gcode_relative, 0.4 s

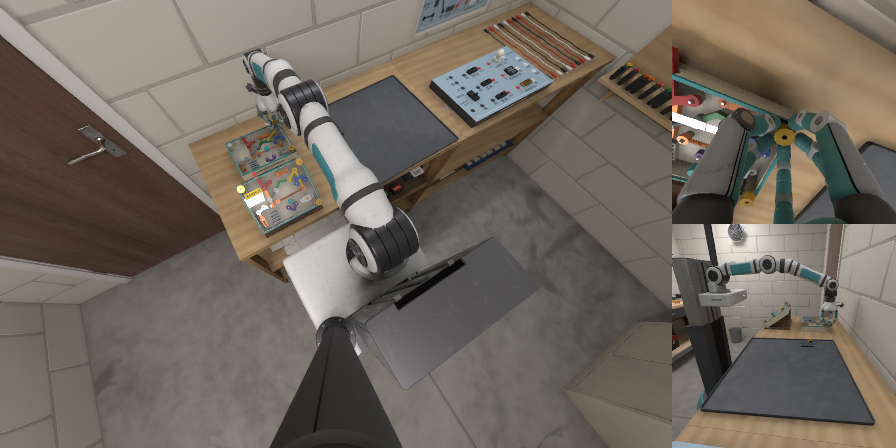R 803 -10 61, 0 0 -100, -50 -86 0, 26, tips 0 -21 146, 20 -5 147, 12 17 146, -12 16 146, -20 -6 146. Base. Camera -8 158 825, 31 -19 -93, -51 -86 0

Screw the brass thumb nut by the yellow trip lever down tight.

G91 G1 X0.1 Y0.2 Z-0.4 A-0.1 B0.1 C45.6 S34.4
M100 (thumb) 0.0 -1.3 0.1
M100 (index) 0.4 -0.9 0.0
M100 (middle) 1.5 1.6 0.3
M100 (ring) -1.2 1.7 0.1
M100 (little) -1.0 -0.5 0.0
